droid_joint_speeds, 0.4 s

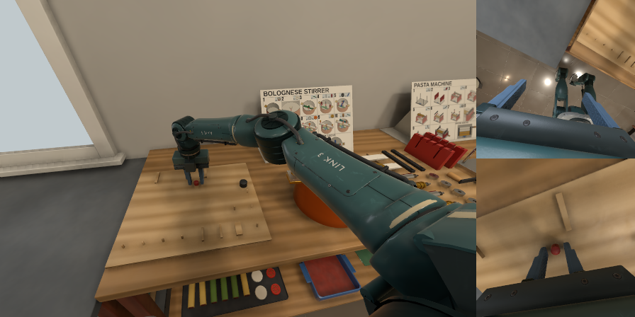R joints 90 5 -113 40 -72 76 53, 615 -94 26, 0 -1 -100, -34 -94 1, 32. L joints 130 64 -89 125 -53 109 -113, 291 248 310, 0 0 -100, 0 -100 0, 110. Torso joints 335. Base. Head -24 36. Camera 109 -36 479, 74 -33 -59, -41 -91 0

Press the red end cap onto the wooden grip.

[-0.01, -0.01, 0.00, -0.01, 0.00, -0.01, -0.01, 0.93, 0.00, 0.00, 0.00, 0.00, 0.00, 0.00, 0.00, 0.00, 0.000, 0.000, 0.000, 0.000, 0.00, 0.00]
